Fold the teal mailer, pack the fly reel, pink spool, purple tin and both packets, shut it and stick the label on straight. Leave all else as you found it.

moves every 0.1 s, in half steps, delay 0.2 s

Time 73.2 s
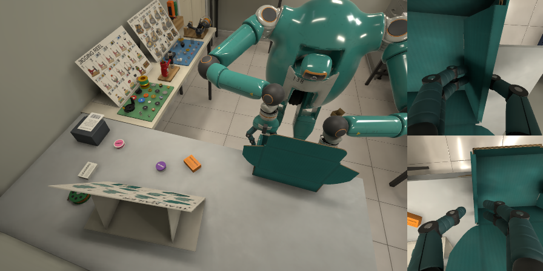C550 R553666374497599490595500468027t500477644i512521646m488520645e504616434 L609686355506599487594490469021t500519644i512481645m488482646e679633374

Rt500499501 Lt500484494i500512496
Lt500483494i500513496m500513496
L501502502t500483493m500514495
Lt500482493i500514496m500515495
hold
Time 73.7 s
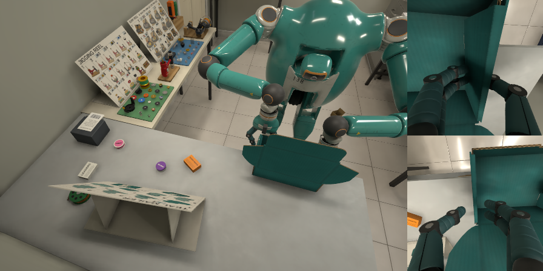C550 R553666374497599490595500468033t500474646i512524647m488524647e504616434 L609686355506599487594490469019t500519645i512482645m488483646e680633374

Lt500481491i500515494m500516494
hold
L500500500501500504500t500479491i500516494m500517494
L502500499504500513500
L504500499506500519500
L506500498507500521500
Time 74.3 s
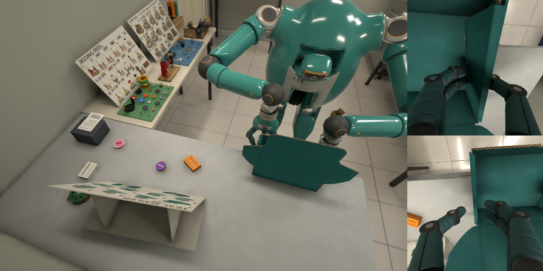C550 R553666374497599490595500468033t500474646i512525647m488525647e504616434 L609686355505599487595491469018t500518644i512483645m488484646e680633374

L502500499506500517500t500480491i500517493m500518492
Li500517493m500519492
hold
Lt500487494i500514494m500516493
hold
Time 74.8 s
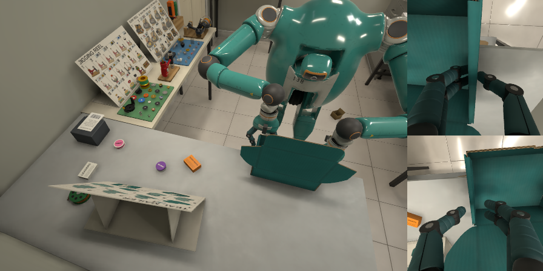C550 R553666374497599490595500468033t500474646i512525647m488525647e504616434 L609686355491599492595507469004t500509642i512488644m488488644e688635375

R497504499 Lt500493497i500507497m500508497
R491512499 Lt500499500i500499500m500499500
R487524498 Lt500501500i500498500m500498500
R489534499 Lt500502500i500497500m500497500
R495540497 L502490499501500497500t500504500i500497500m500497500
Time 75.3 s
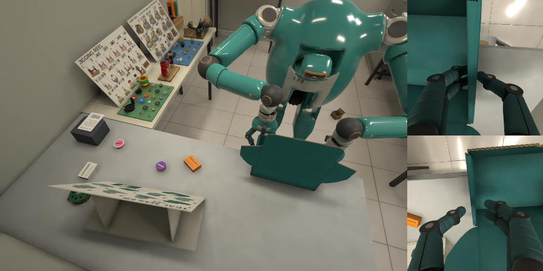C550 R552668374497599490595500468033t500474646i512525647m488525647e504616434 L609686355491599492595506469006t500510642i512487644m488487645e688635376

R499542498498498501500 L503472497504500492500t500509500i500492500m500492500
R500544500 L507456496505500490500t500511502i500491501m500491501
R498542501500500500500 L511446494503500490500t500510502
R500536500 L513444494502500493500t500507502i500496501m500495501
R500526500 L513444496i500498501
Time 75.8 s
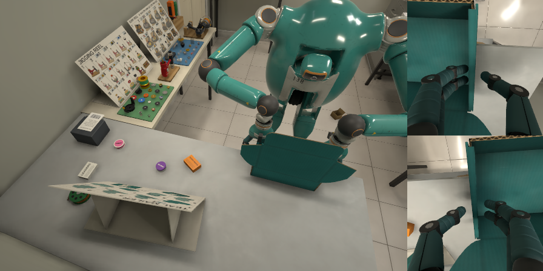C550 R551679373497599490595500469033t500474646i512525647m488525647e504621436 L610679354496600495595502469025t500520643i512479645m488479646e686632374

R500516500 L513466496t500502501i500498501e511470488
R500506500 L515506495e517482494
L511530496
L504532501
L503530501
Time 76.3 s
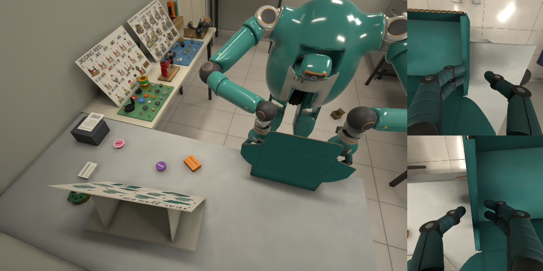C550 R551684373497599490595500469033t500474646i512525647m488525647e505624437 L614672353498600495595500469033t500526645i512476646m488476646e688625371

Li500496503m500498501
Lm500496502
Li500493505
Li500492505m500495503
Lm500494503
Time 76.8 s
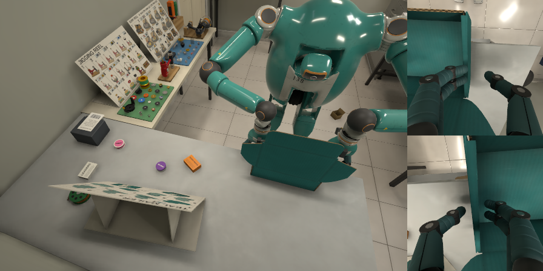C550 R551684374497599490595500469033t500474646i512525647m488525647e505624437 L613673353496600495595503469030t500526645i512479643m488478645e689625371

Li500491505m500494503
L504526501i500490506m500494503
Lm500493503
Li500490506
Li500489505m500493502
R498498494 Li500488505m500493502
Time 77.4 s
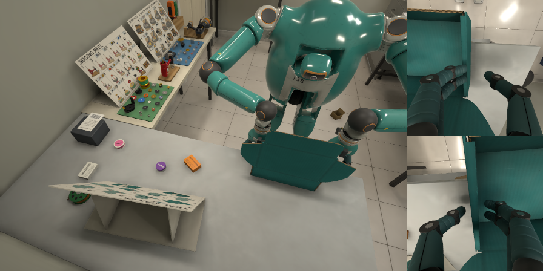C550 R551684374497599490595500469033t500474646i512525647m488525647e505624437 L613672353496600496595503469031t500526645i512478645m488477646e689625371

R498496494 Li500487505m500499499
Li500486505m500503498
Li500485506m500504498
Li500484506
Li500483506 E498499
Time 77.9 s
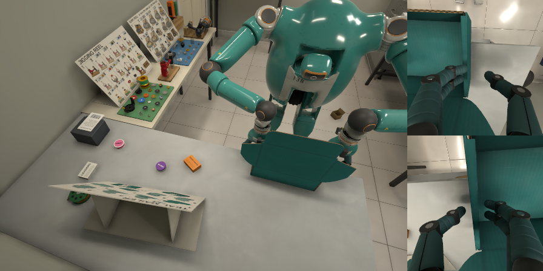C550 R551684373497599490595500469033t500474646i512525647m488525647e505624437 L613672353496600496595503469034t500526645i512478645m488472647e689625371

Lm500501500 E482498
Li500482506 E453495
Li500481506 E419491
E392488
Li500480505 E379487
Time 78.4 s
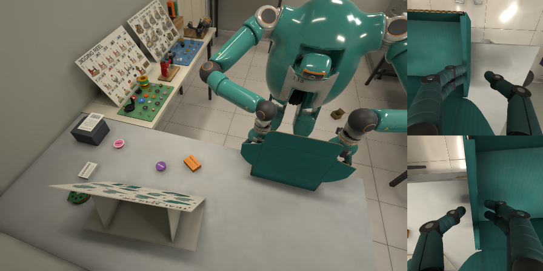C550 R551684373497599490595500469033t500474646i512525647m488525647e505624437 L613672353496600496595503469033t500526645i512478646m488475646e689625371

Li500480505 E385488
E407491
Li500479505 E442494
hold
Li500478505
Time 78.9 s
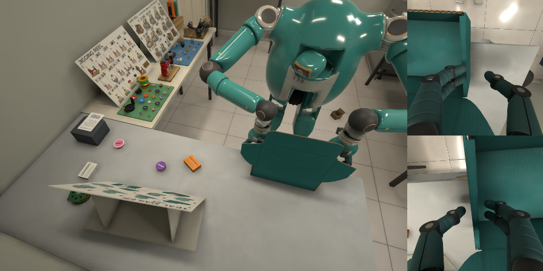C550 R551684373497599490595500469033t500474646i512525647m488525647e505624437 L614672353496600496595503468033t500526645i512477646m488475646e689625371

hold
Li500478505
Li500477505
hold
Rt500505500i500496500m500496500 L502526501
Ri500495500m500495500 L504506500i500476505
Rt500506500i500495500 L512484502
Rt500505500i500495500m500495500 L533460511495500502500
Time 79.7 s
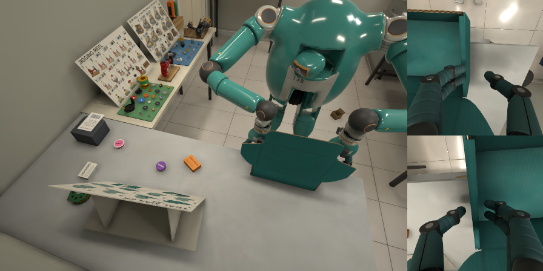C550 R551683373497599490595500469032t500475646i512524647m488524647e505624437 L614672353496600496595503468033t500526645i512476646m488475646e689625371

Rt500505500i500495500m500495500 L557440521491500509500i500511497
Rt500505500i500495500m500495500 L576446532492502511500i500518496
Rt500505500i500495500m500495500 L581454535491502513500i500519496
Rt500505500i500495500m500495500 L580458532492502514500
Rt500505500i500495500m500495500 L574462531493502512500
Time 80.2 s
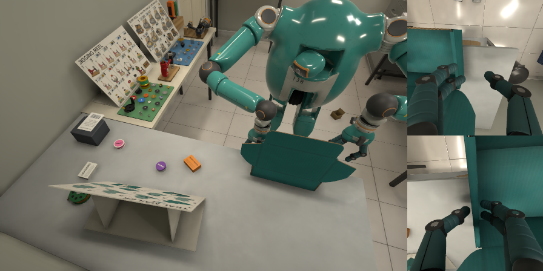C550 R551683373497599490595500469016t500483646i512517647m488517647e505624437 L625661357491599491595505468039t500526645i512465649m488475646e703621373

Rt500505500i500495500m500495500 L559472525495500509500
Rt500501500i500499500m500499500 L539482516497500505500
Rt500508496i500494497m500494497 L519492508
Rt500516491i500488494m500488494
Rt500521488i500484492m500484492
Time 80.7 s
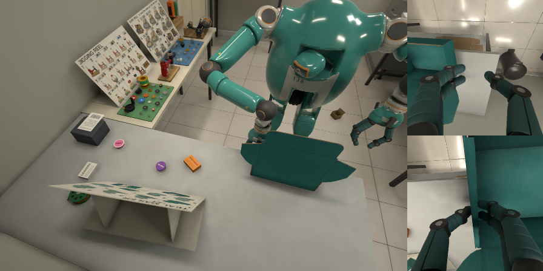C550 R551683373497599490595500469007t500488646i512512647m488512647e505624437 L642652364481597484593513467034t500526645i512475647m488475646e726614383

R501502498m500485493 L501502498
R507502492t500519490i500484493m500485493
R511500483
R518498471
R520498463
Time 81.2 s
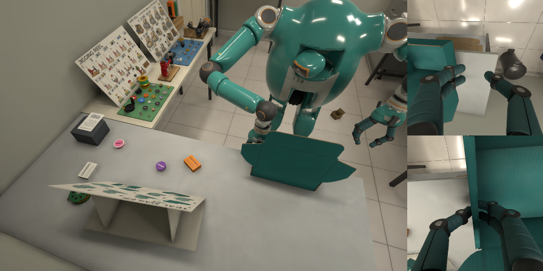C550 R551683372497599490595500469004t500490645i512511646m488511646e505624436 L643651364481597484593513466034t500526645i512475647m488475646e726614383

R519500469500502500500
R513500480
R506500489
R502500496
hold
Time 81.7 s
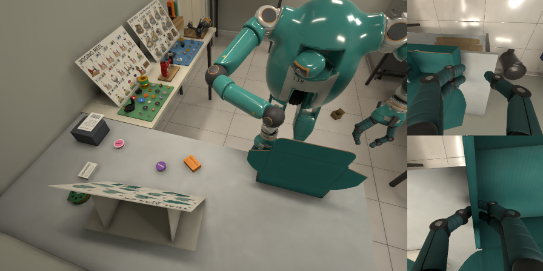C550 R555683365497599490595500468004t500490645i512511646m488511646e511624430 L643651364481597484593513467034t500526645i512475647m488475646e726614383

hold
hold
hold
R501504503
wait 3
B500499500
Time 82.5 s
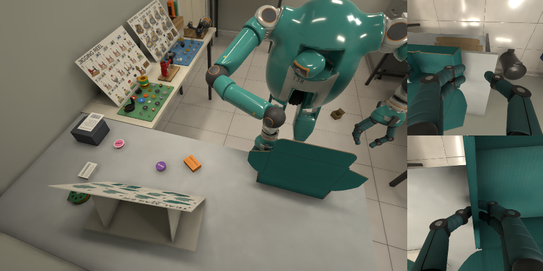C550 R556683365497599490595500468004t500490645i512511646m488511646e511624429 L643651364481597484593513466034t500526645i512475647m488475646e726614383

R499502502 B500497502
B501494504
B502490506
B502486508
B503483510
B503480511
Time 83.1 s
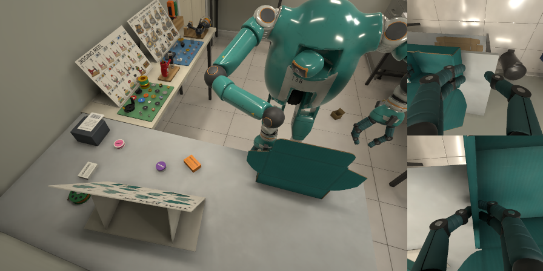C550 R555683364497599490595500469004t500490645i512511646m488511646e509624429 L642651365481597484594513467034t500526645i512475647m488475646e725614385

B503477513
R500500500 B504474515
B505471517
B505469518
B505467519
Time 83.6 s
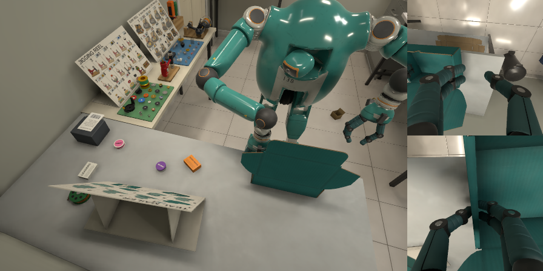C550 R548683363497599490596500473004t500490645i512511646m488511646e500624426 L635651367482597483595513472034t500526645i512475647m488475646e717614391

B506465519
B506463521
B506462522
B507462522
B507461522
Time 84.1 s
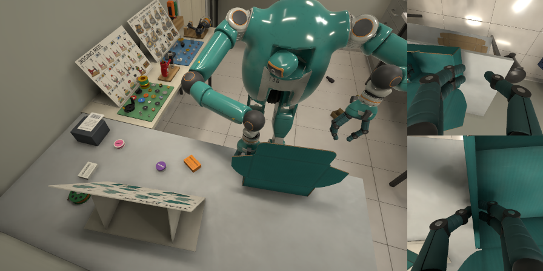C550 R538683361498599490598500480004t500490645i512511646m488511646e485624419 L625651371483597482597513479034t500526645i512475647m488475646e704614401

B506461522
B506461523
B507462522
B507463522
B506464521
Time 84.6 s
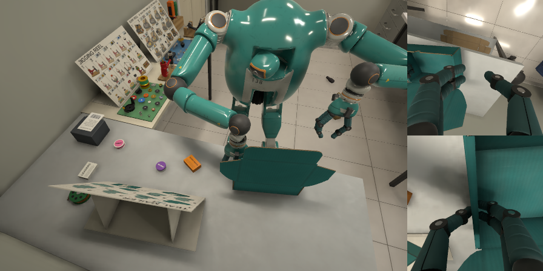C550 R526683357499599489599500489004t500490645i512511646m488511646e469624411 L612651375485597481598513487034t500526645i512475647m488475646e689614411

B505465520
B505467519
B505468518
B505470517
B504474515
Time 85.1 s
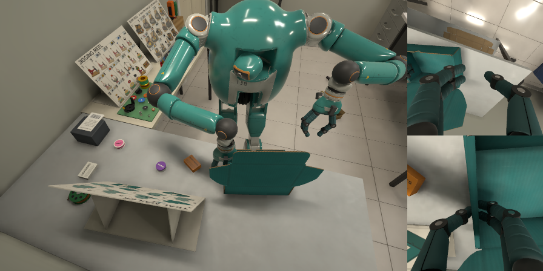C550 R516683353500599489600500496004t500490645i512511646m488511646e455624402 L600651377486597480599513495034t500526645i512475647m488475646e674614419

B504477514
B503479512
B503482510
B502486508
B502489506
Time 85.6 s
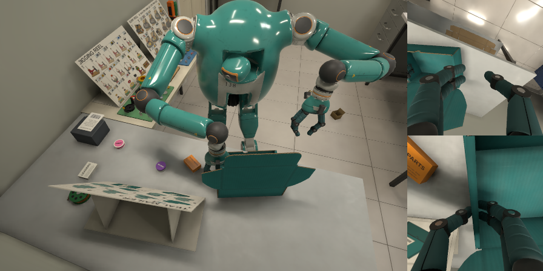C550 R509683349501599489600500502004t500490645i512511646m488511646e445624395 L591651378487597479599513500034t500526645i512475647m488475646e663614424

B501493504
B501496502
hold
hold
hold
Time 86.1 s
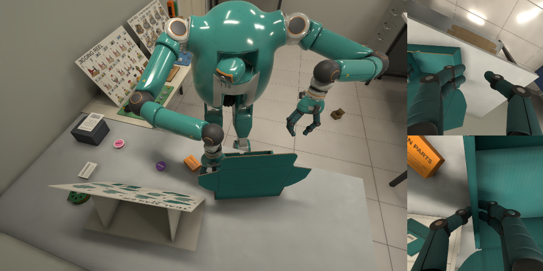C550 R506683347501599489600500504004t500490645i512511646m488511646e441624392 L588651378488597479599513502034t500526645i512475647m488475646e659614426

E503501
E521505
E548511
E571516
E575517
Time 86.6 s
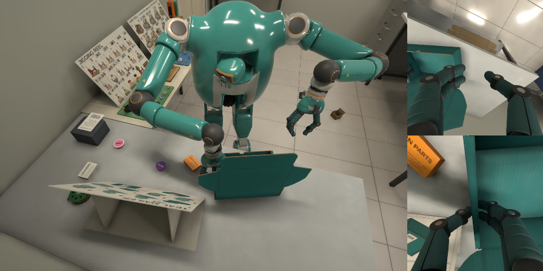C550 R506683347501599489600500504004t500490645i512511646m488511646e441624392 L588651378488597479599513502034t500526645i512475647m488475646e659614426

E555512
hold
hold
hold
hold
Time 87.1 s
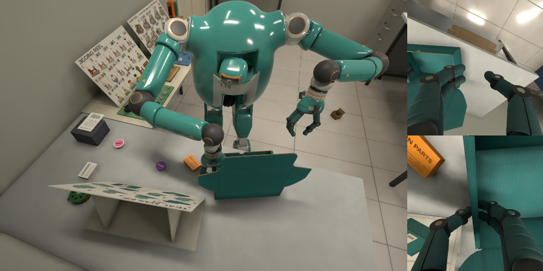C550 R506683347501599489600500504004t500490645i512511646m488511646e441624392 L588651378488597479599513502034t500526645i512475647m488475646e659614426

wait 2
Rt500516492i500487494m500487494
Rt500507497i500494498m500494498
Rt500499500i500501500m500501500
Rt500498500i500502500m500502500
R500498500t500497500i500503500m500503500
Rt500497500i500504500m500504500
Rt500489500i500510500m500510500
Rt500481500i500518500m500518500
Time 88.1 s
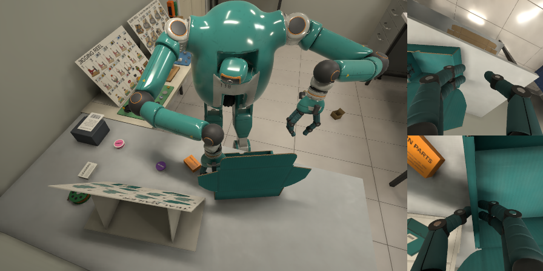C550 R506683347501599490600500504009t500487645i512513646m488513646e441624392 L588651378488597479599513502034t500526645i512475647m488475646e659614426

Rt500475500i500524500m500524500
Rt500473500i500528500m500528500
Rt500480500m500520500
hold
hold
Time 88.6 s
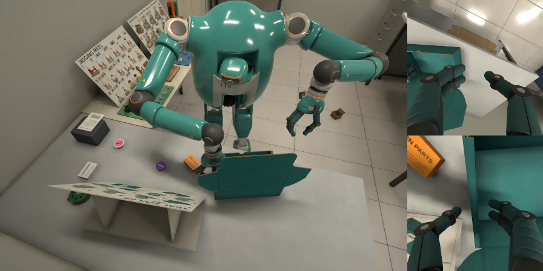C550 R506683347501599489600500504058t500462646i512537647m488537647e441624392 L588651378488597479599513502034t500526645i512475647m488475646e659614426

hold
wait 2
R500498500
R500476504
R499446509
R482420520
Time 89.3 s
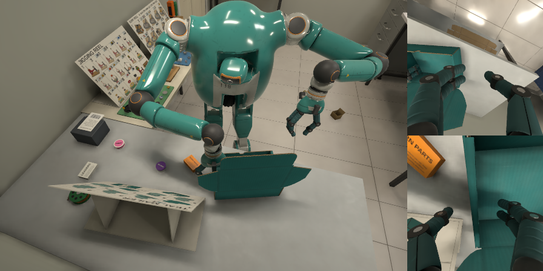C550 R506683347501599490600500504081t500450646i512549646m488548647e441624392 L588652378488597479599513502034t500526645i512475647m488475646e659614426

R460410530502502499500
R426434543502504499500
R399472551504506500500
R383496553504506500500
R382504551504506500500
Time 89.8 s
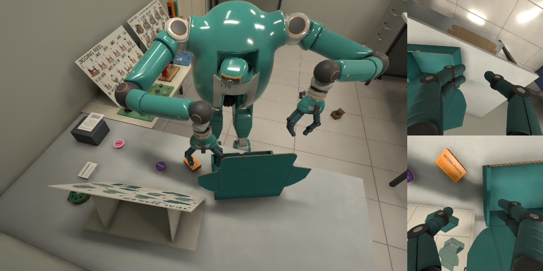C550 R495664355501599490600499502081t500450646i512549646m488549646e431615394 L588651378488597479599513502034t500526645i512475647m488475646e659614426

R381508553504506500500
R381508553504506500500
R383506553504506500500
R383506553504506500500
R383508553504506500500
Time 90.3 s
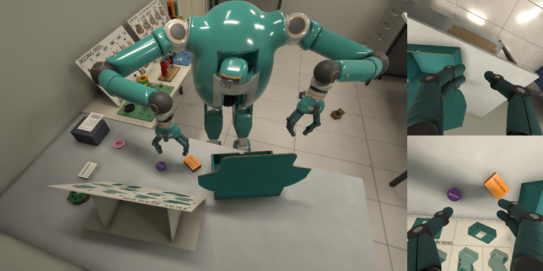C550 R463665369500600493600499496081t500450646i512549646m488549646e405608417 L588651378488597479599513502034t500526645i512475647m488475646e659614426

R382508551504506500500
R382506551504506500500
R380506551503506501500
R382506551503506501500
R382506551504506500500
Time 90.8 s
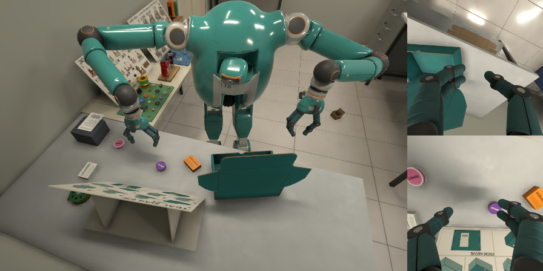C550 R431667384500600497600499490081t500450646i512549646m488549646e393587443 L588651378488597479599513502034t500526645i512475647m488475646e659614426

R384506550504506499500
R386506549502506499500
R408504539503504501500
R438502528503502501500
R467502515501502502500
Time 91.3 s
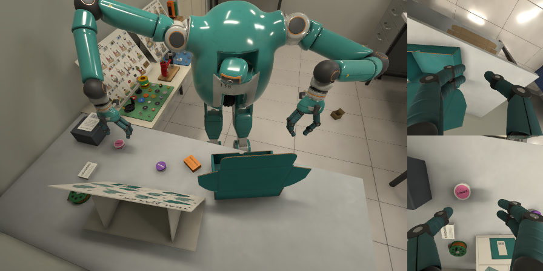C550 R400669397500600499599499485081t500450646i512549646m488549646e398563455 L588651378488597479599513502034t500526645i512475647m488475646e659614426

R489502506
R499500503
R500500500
Rt500504500i500497500m500497500
R501520502t500506500i500495500m500495500
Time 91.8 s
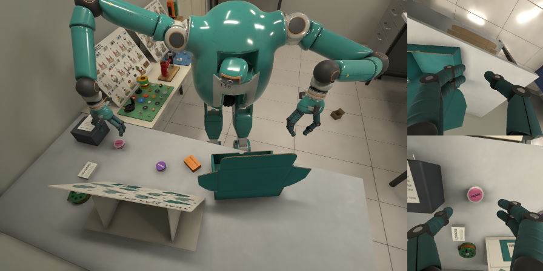C550 R394669400500600500599500484081t500450646i512549646m488549646e399560456 L588651378488597479599513502034t500526645i512475647m488475646e659614426

R501544504i500495500m500495500
R502564506i500495500m500495500
R500574504i500496500m500496500
R499572503t500501500
R500564500t500502500
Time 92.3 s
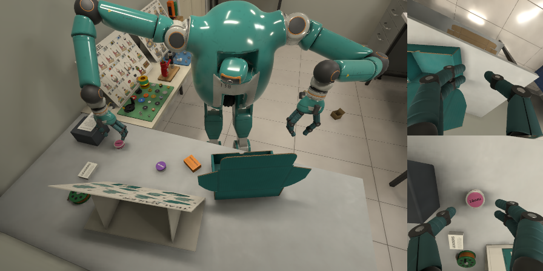C550 R394679401500600500599500484071t500456646i512543646m488543646e396566454 L588651378488597479599513502034t500526645i512475647m488475646e659614426

R500546500500500500500t500506500i500496500m500496500
R500530500t500501500i500499500m500499500
R498514501
Rm500501500
Rt500499500
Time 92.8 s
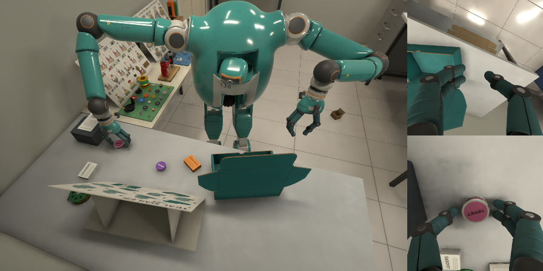C550 R394693401500600500599500484064t500459646i512540646m488540646e393579452 L588651378488597479599513502034t500526645i512475647m488475646e659614426

Rm500501500
Rt500502500i500498500m500498500
R501498502t500505500i500495500m500495500
R501494502
R500494500t500505500i500495500m500495500
Rt500505500i500495500m500495500
Rt500505500i500495500m500495500
